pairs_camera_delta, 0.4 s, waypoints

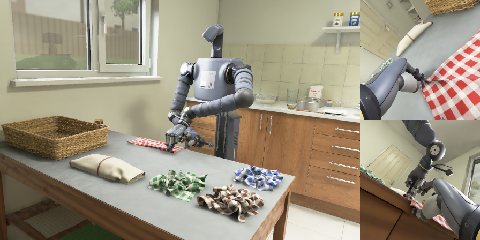R 11 142 1517, -55 48 -69, -16 -87 -47, 46, tips 15 17 124, 24 77 126, 7 77 125, -10 40 66, -21 39 59. L -52 151 1416, -14 99 10, 67 2 75, 0, tips 15 -38 125, 25 -49 125, 7 -52 127, -10 -43 56, -22 -42 51. Base. Camera 463, 4 -98 -21

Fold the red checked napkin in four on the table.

R: position x=+1 y=-12 z=-3 grip=+1 thumb thumb_x=+0 thumb_y=+0 thumb_z=+0 index index_x=-1 index_y=-1 index_z=-1 middle middle_x=+0 middle_y=+0 middle_z=+0 ring ring_x=+0 ring_y=+0 ring_z=+0 little little_x=+0 little_y=+0 little_z=-1 | L: position x=+0 y=+0 z=+0 thumb thumb_x=+6 thumb_y=-43 thumb_z=-23 index index_x=-8 index_y=+19 index_z=-9 middle middle_x=-3 middle_y=+22 middle_z=-14 ring ring_x=+0 ring_y=+0 ring_z=+0 little little_x=+0 little_y=+0 little_z=+0 | base forward=+0 left=+0 turn_left=+0.0
